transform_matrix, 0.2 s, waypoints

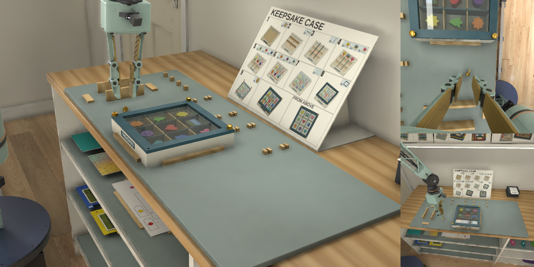R 57 -617 76, -8 4 -100, -67 73 8, 30. Base. Camera -1074 -1293 546, 84 33 -43, 37 -93 0
matrix: -0.733 -0.675 -0.084 0.057 -0.679 0.733 0.036 -0.617 0.037 0.083 -0.996 0.076; gripper: 0.030
base: 0.000 0.000 0.000

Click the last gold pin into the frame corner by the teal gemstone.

matrix: -0.467 -0.863 -0.194 0.057 -0.883 0.465 0.062 -0.618 0.037 0.200 -0.979 0.078
